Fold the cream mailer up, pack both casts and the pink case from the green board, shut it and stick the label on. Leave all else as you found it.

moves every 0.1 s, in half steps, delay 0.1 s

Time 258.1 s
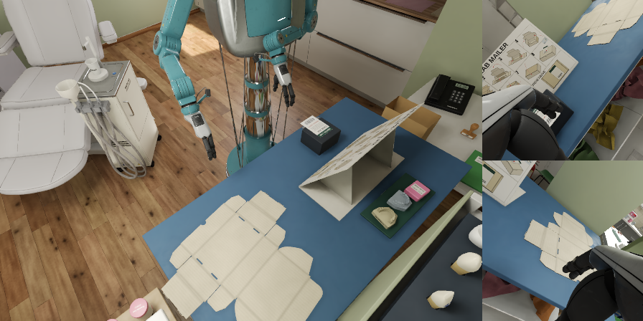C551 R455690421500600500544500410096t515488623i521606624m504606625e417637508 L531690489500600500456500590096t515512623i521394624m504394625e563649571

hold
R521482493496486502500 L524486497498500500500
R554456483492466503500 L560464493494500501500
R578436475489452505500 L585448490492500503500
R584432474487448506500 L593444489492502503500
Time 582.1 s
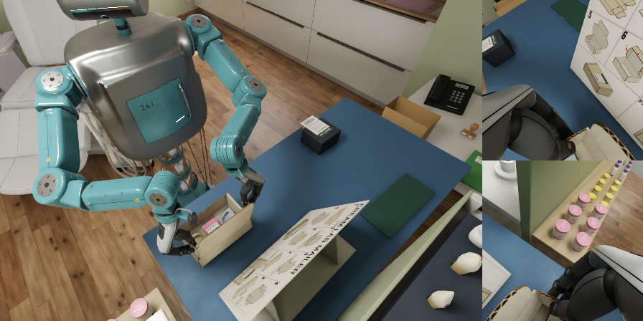C551 R452687323546588510427544448000t513537624i524547624m503557627e378642345 L493687356481588457434456438001t511463624i517451624m504445626e495643431

R513504511524536501500 L485504490505466524500t510470487
R515504510524532499500t510530486m499480489 L487504489503468524500e485480480
R513504509518520496500 L489504491500480518500e497482490
Rt512529487i495486493m498481491 L491506493497492512500
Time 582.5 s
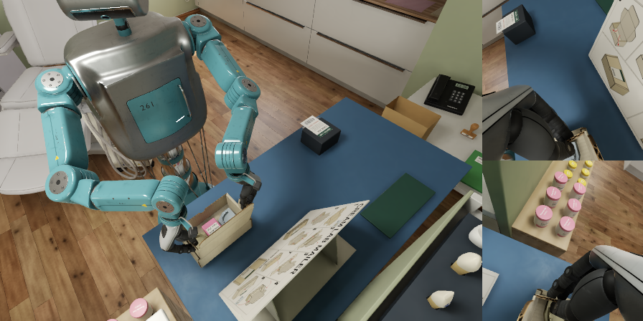C551 R453687324546588509417546470001t511537624i524548624m505560628e384642347 L492687355482589458453454424002t510464623i517450624m504443627e491639427

R507506507507500495500 Lt512469487m501519490
Rt514530486i496486493m500478488
Rt513528488i498486493 Lt512471488m500517492
R509506505503490494500t507514495i500493497m497490495 L495506495493510505500t505485495i502507497m498510495
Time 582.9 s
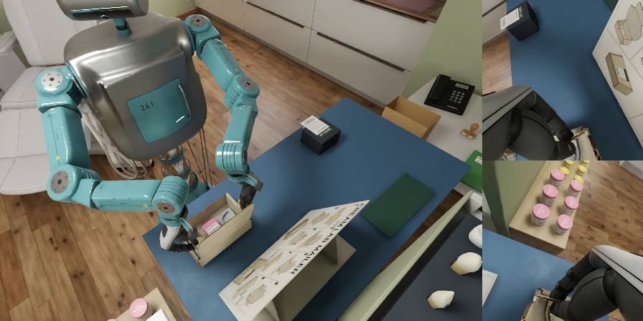C551 R453687324546589509416546470002t510537623i521549625m505559627e384642347 L492687355482589458454454424002t511464624i518450624m506444627e491638427

R504506504497476490500t501501500i501500500m503499500 L496506496488524499500t499500500i499500500m499500500
R502506500493466489500t501500500i499501500m504501500 L496506498485532494500t499500500i499499500m501499500
R502506500490464487500t500499500i500501500m503502500 L498506498485536492500t499501500i499499500m501497500
R502506498489464489500t501498500i499501500m502503500 L500506498487538491500t500501499i499499499m500496500
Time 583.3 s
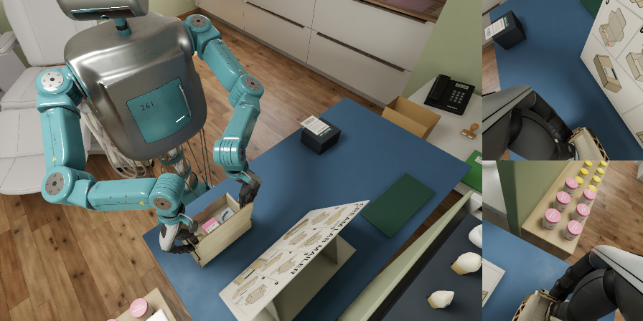C551 R453687324548587512426547452005t511535624i522552625m508559627e379643346 L491687355479587455438453438007t510466624i517447625m504442627e495641431

R502506498487462491500t500497500i500502500m502504500 L502506500487536489500t500502499i499498499m500496500
R500504498485462492500t502490500i499511499m499508499e463498490 L502504500486536486500t502509500i500487500m500490499
R500502496483464492500t503485500i499522498m498511498 L504502502488536483500t504517500i501481500m500488498
R497498494481466492500t503487500i499522498m496511498 L506500501490536483500t504514501i505478500m500492499
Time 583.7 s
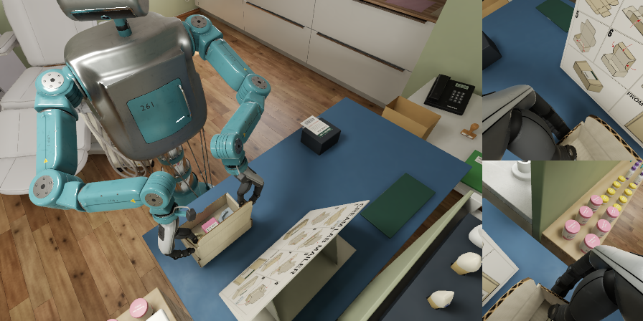C551 R453688323549586515444544429023t513527624i521562625m509567626e372643344 L492687356476585454420456460025t512475624i517437624m504433626e501644437

R495498493481466494500t502493500i499516499m496507499 L508498503490534483500t503506500i503486500m500493499
R495492495479464494500i500504501m498503500 L506492503490536481500i503495501e527494525
R495486495477460493500m498501500 L506486503489540479500i501502501e532488528
R497478494475456491500i500497501 L506478501487544477500m500499500
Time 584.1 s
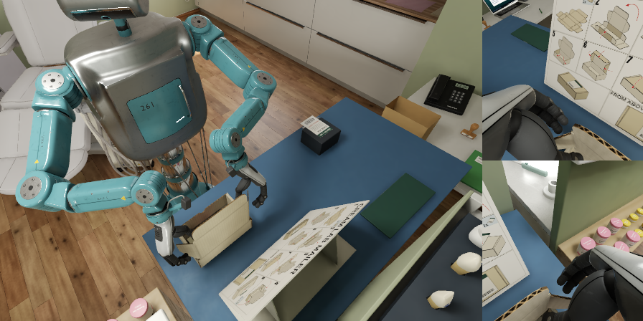C551 R452686322549586515468533412040t515520624i521576625m505574625e364642343 L493686356476586454407466486041t515481624i521424625m504426625e507643442

R497474494475454491500 L506474501485546476500
R497470494473452491500 L506472501485548476500
R497472494473452491500 L508472501487548475500
R496478486477450495500 L514478500489548477500
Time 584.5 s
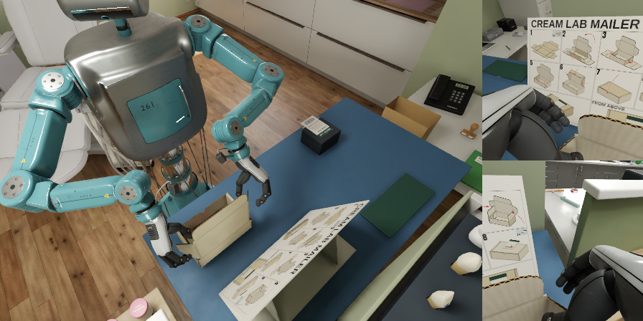C551 R451680321549586515502516401039t515520624i521574625m504574625e354640342 L495680356475585454404484522040t515481624i521426625m504426626e514641450

R495490474482448498500e464478498 L524488499494550483500e531478541
R496498464486448502500 L536498498500552486500
R495504458489448505500 L542504497502554486500
R495508458489448505500 L542508497505554487500
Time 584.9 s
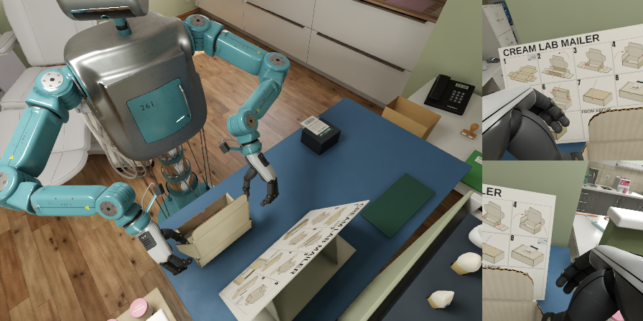C551 R450679315541588523539506408039t515520624i521574625m504574625e349636342 L501679356470588463418496557040t515481624i521426625m504426626e519637458

R495510460489448505500 L540512497505550487500
R496526470490460503500 L530526496501538492500
R498548482494478501500 L518548498500522496500
R499548494496492502500 L506548499500510498500
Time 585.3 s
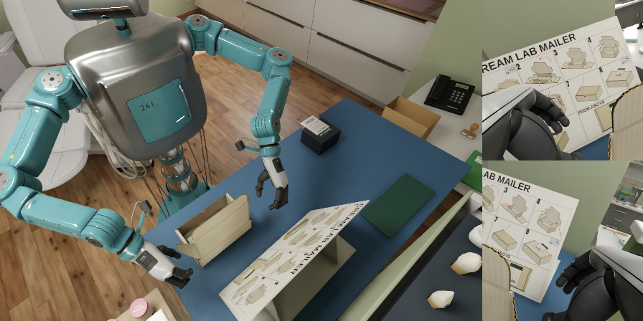C551 R449685308532591527563501422039t515520624i521574625m504574625e351637341 L507685356467591474436499577040t515481624i521426625m504426626e520636460

R500526500 L500526500
hold
hold
R500500502 L496500500502498500500
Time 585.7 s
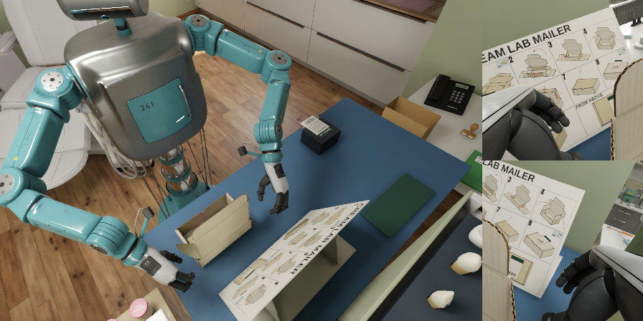C551 R449688308531591527563501423039t515520624i521574625m504574625e351638342 L507688356467591474437499578040t515481624i521426625m504426626e520638460

R502498516498498500500 L482498502504498496500
R504496532496498502500 L466494506503498494500e499492494
R503496540496498502500 L461494509503496494500e499492494
R501496542496498502500 L461496509
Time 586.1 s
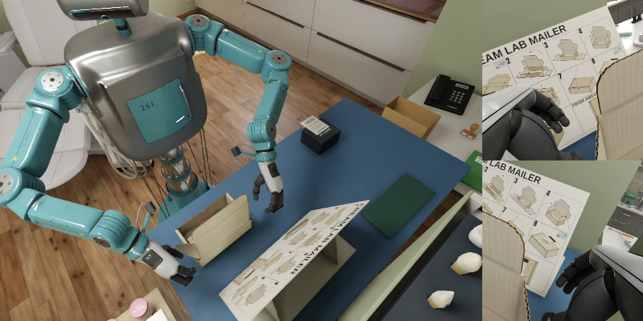C551 R450687314529592525564500423039t515520624i521574625m504574625e350638342 L502687357471592475436500577040t515481624i521426625m504426626e520637459

R505500542 L458500505
R511500539 L458500499
R516500536e508496497 L461498491t501500501
R524498533e516496496 L464498482
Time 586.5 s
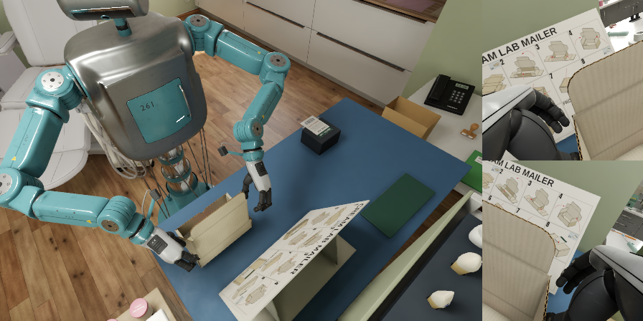C551 R451688322529593524565500424039t513520624i521574625m504574625e350638342 L494687357471593476435500576039t513480624i521426625m504426626e518638456

R531498526t502500501e524506499 L467498474
R533498520t503500501e528510501 L472500471t503500500
R524500513t504500501e520504500 L482500480t504500500
Rt505500500
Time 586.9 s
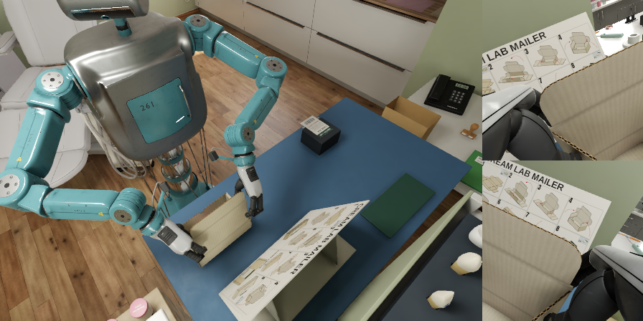C551 R457687326529593524565500424039t513520625i521574625m504574625e354639342 L488687352471593476435500576040t513481624i521426625m504426626e515639451

Rt505500500 L500500498t504500500
Lt504500500
hold
Rt501500500i500496500m500495500 L500500498t501500500i500505500m500506500
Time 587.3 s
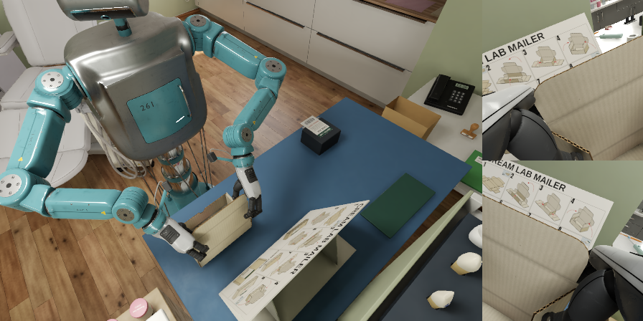C551 R457687326529593524565500424039t515520624i521574625m504574625e354639342 L488687352471593476435500576040t515481624i521426625m504426626e515639451

R504500502i500490500m500489500 L498500496i500511500m500512500
R506500501i500489500m500488500 L497500494i500511500m500513500
R506500501t501501500i500489500m500489500 L497502494t501499500i500509500m500508500
R506500501t501504500i500502500m500502500 L497502494t501495499i500498499m500497499
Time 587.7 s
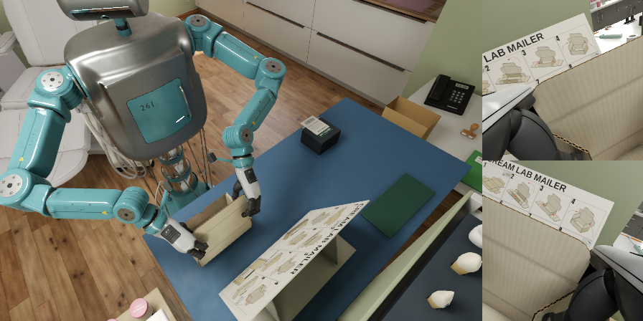C551 R458687326529593524565500424028t514519624i521563625m504562625e355639342 L488687351471593476435500576028t514481624i521437625m504438626e514639450

R506500501t502509499i500502499m500503499 L497500494t502489499i500499499m500497499
R506500501t502514497i500499498m500502498 L497500494t502484497i500502498m500499498
R506500501t503515497i500494498m500498499 L497500494i500505498
R506500501 L497500494t502487497i500508498m500505499
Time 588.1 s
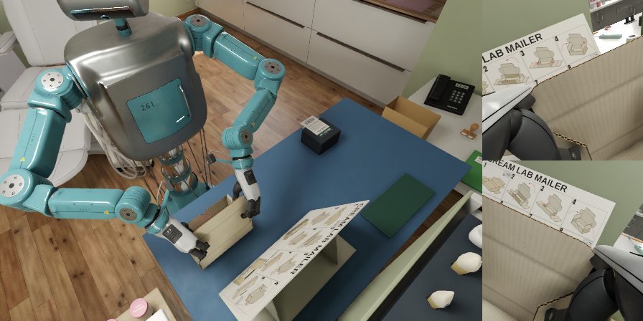C551 R459687327529593524565500424020t514529623i521563624m504564624e356639342 L487687350471593476435500576019t515471623i521437624m504436624e514639449

R506500503t502510498i500492498m500495499 L497500494t501491498i500508498m500506499
R506500503t501508498m500494498 L495500495i500508498
R506500503i500492499m500494499 L493500495t500494499i500507498m500504499
R507500505t500507499 L493500495t500493499i500507499m500504500
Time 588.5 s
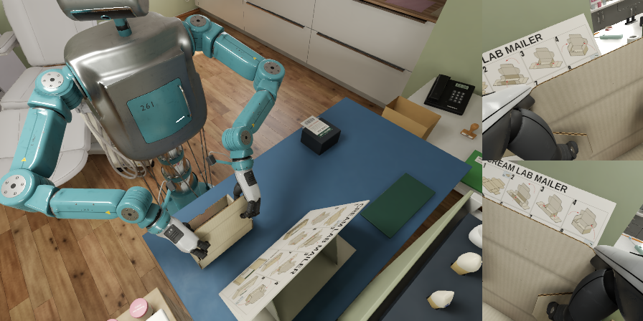C551 R460687327529592524564500423010t516534622i521559623m504559623e357639342 L487687349471593475435500576010t515466622i521442623m504441623e513639448

R507500505i500494499 L493500495
R507500505t500508498i500494498m500497499 L493502495t500493498i500506499m500504499
Ri500494498m500496499 Lt500493498i499506498m500504499
Rt500507498 Lt500493498i499506498m500504499
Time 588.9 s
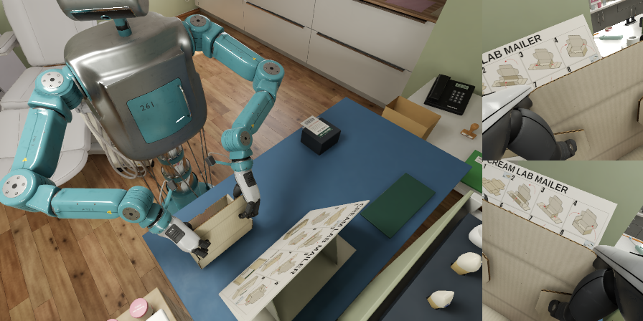C551 R461687327529592525564500423004t515537622i521555623m504556623e358640342 L487687349471592475435500576004t515463622i521445623m504444623e513639448

Ri500494498
Rm501497500 Lt501492498i500506498
Rt501508498 Lm500503499
Rm500496500
Rt500504499i500497499m500498499 L496502500t500496499i500503499m500502500
R500502502t500500499i500501500m500500499 L498502502t500500499i499500500m501500500
R498502500t500499499m500502499 L500502502t500501500i500499500m500499500
R496502498t500499500i500502500m500503500 L502502504t500502500i500498500m500498500
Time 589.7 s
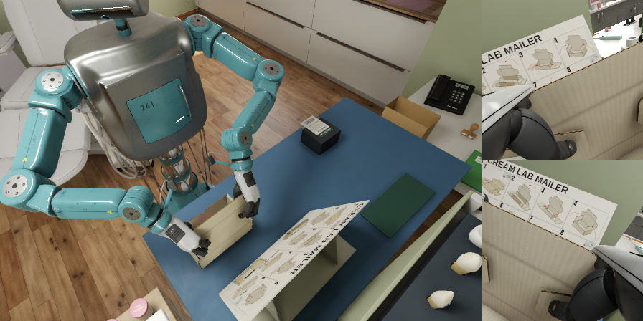C551 R461687327529592524565500424005t514536623i521555623m504555623e358640342 L487687349471592475435500576005t514464623i520445624m505444624e513639448

R494500497t500498500i500502500m500503500 L503502506502500498500t500502500i500498500m500497500
R493500495t500498500i500503500m500503500 L505502505t500502500i500497500m500497500
R495500495t501491501i500511501m500511501 L506502503t500509501i500489501m500488500
R495502495t501483501i500520501m500515501 L506502503t501517501i500481501m500486500
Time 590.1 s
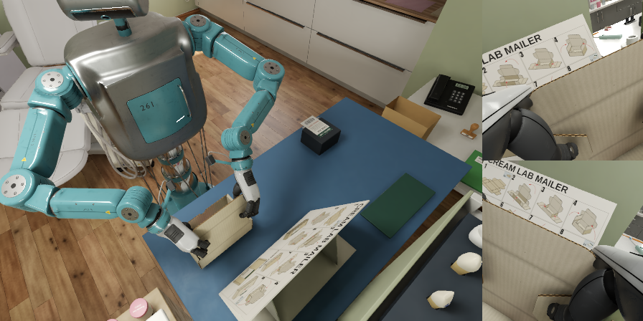C551 R459687327529593525565500424013t514531623i521559624m504559623e357639342 L488687350472593476435500576013t514469623i520441624m504440624e513639449

R495500495t501482500m500514501 L504500504t501519501i500482501m500484501
R496500496t502484500i500509501m500509501 L502500504t502516500i501491501m500491501
R496500496t502490500 L504500504t502510499
R496500496 L505500505
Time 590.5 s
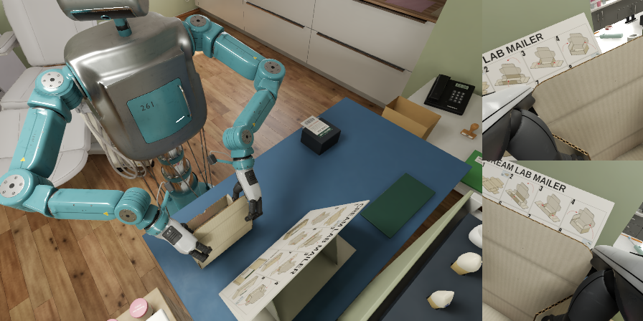C551 R458687326529593524565500424049t515512624i521577625m504575625e356639342 L488687351472593476435500576050t515489624i521423625m504424625e514639449

R487500495t501499500i500499500 L508498513t502502500i500501500
R473500491t501502500 L515498526t501499500
R464500482t500505500 L524500531t500495501
R466500472t499507501 L534500528t499493501e520492530
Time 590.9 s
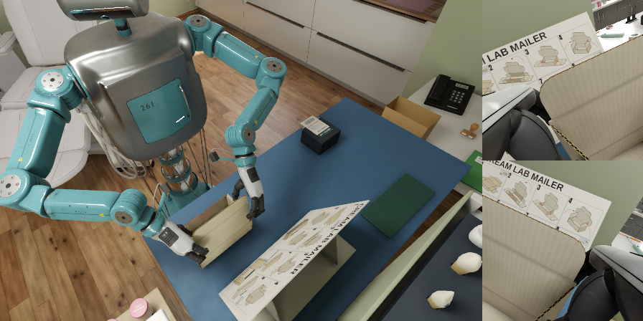C551 R455687324529593524565500424052t516509624i521576625m504576625e351639342 L491687355472593476435500576052t516491624i521424626m504424625e517639454

R469496463t499507501 L541496523t499492501e520486530
R469486459 L547486523e520484530
R474484467 L536484518e515488524
R488490483 L517490510e508492513
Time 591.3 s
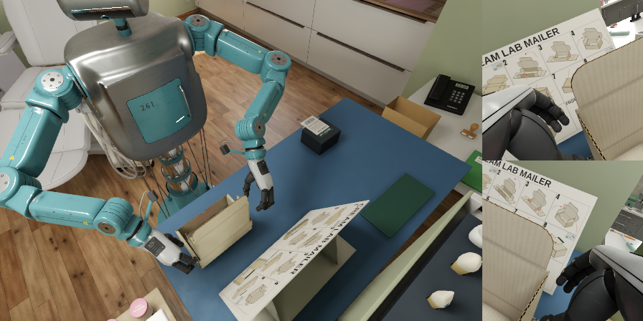C551 R448686316529593524565500424044t515517625i521576625m504576625e347636342 L500685360472593476435500576044t515483625i521424626m504424625e521636460

hold
hold
hold
hold
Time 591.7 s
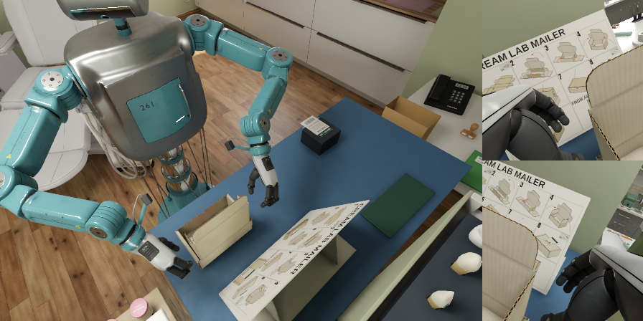C551 R447685315529593524565500424044t515517625i521576625m504576625e347636342 L501685360472593476435500576044t515483625i521424626m504424625e521636461

R520468485488500514500t500503500i500497500m500497500 L491498507500516482500t500497500i500504500m500503500
R543438473477500529500t500503499i500498500m500499500 L484498514499532462500t500495500i500506500m500505500
R557426471472500534500t501513498i500493499m500496499 L480498518498540452500i500506500m500505500
R558434481474500531500t500503500i500497500m500497500 L480500520498542452500t500495500i500506500m500505500
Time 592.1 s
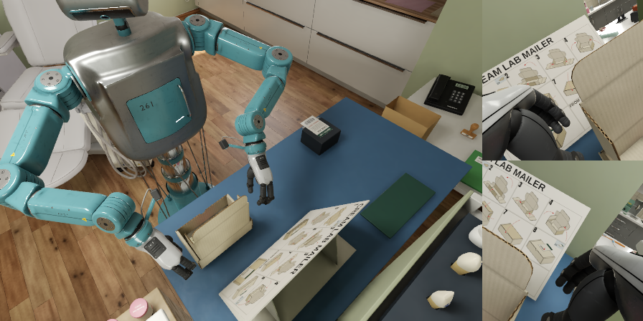C551 R454675310514598512565500424037t515522624i521573625m504574625e360630340 L499685363489597479452513587035t515479625i521429626m504428625e522634462

R556448495481500524500t500507499i500495499m500497499 L478500521498542452500t500495500m500505500
R556462513486500518500t499497501i500500501m500499501e581468506 L478500521498540452500t500497499i500503499m500501499
R558480531491500511500e568476510 L478500521498540452500t500490498i500507498m500503499
R560492545 L478502521498540452500t500498500i500502500m500501500e504484502
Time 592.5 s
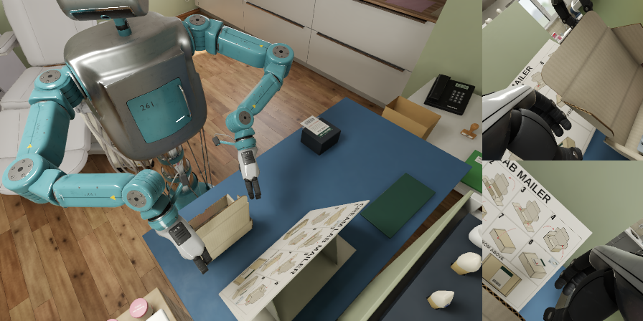C551 R465667312500600502565501424032t515524624i521571626m504571625e377623341 L495685367517596477487525596025t516473624i521435625m504432625e523633463

R561500553t500498500 L480502520499540454500t500494499i500503500m500503500
R561500555 L480502520499540454500t501492498i500504499m500504499
R561500555 L481504522500540452500t500502500i500497500m500500501
R556500552 L481504524500540452500m500499501
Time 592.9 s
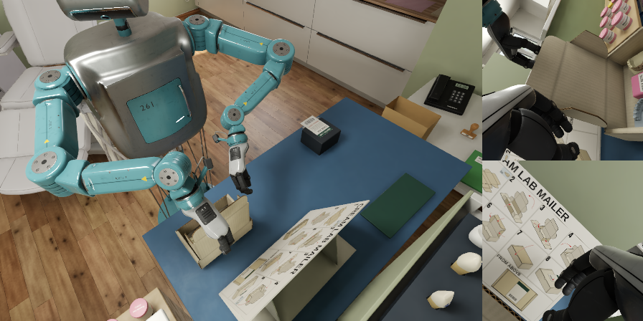C551 R478667323500600501565501424034t515522624i521571626m504571626e389623345 L492685371541585467524524594015t516466623i521438624m504435624e524630464

R534500534 L481504524499540454500
R512500513 L481504522499540454500
L482504522498540452500e504482504
L482504522498540452500
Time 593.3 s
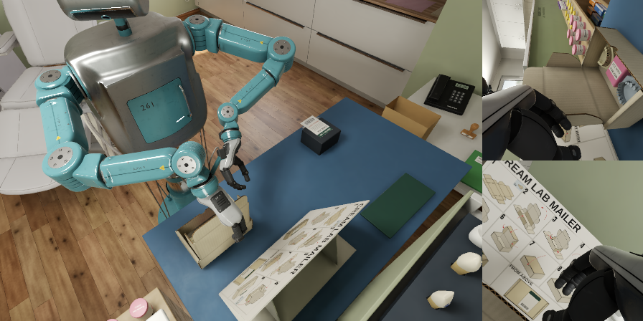C551 R482667328500600501565501424034t515522624i521571626m504571626e393624347 L488685376556567452557511582024t515472624i521433625m504434626e524628466

L484506522499540454500
L484508520501538456500
L479510509499532462500
L475514493499522472500
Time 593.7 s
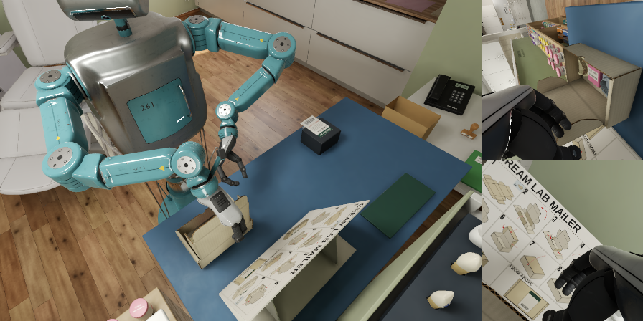C551 R482667328500600501565501424034t515522624i521571626m504571626e393624346 L485685379560548435577490563024t515473624i521433625m504434626e525626466

L473520473500514484500
L471524461
L479522456500502498500e476512452
L493522461
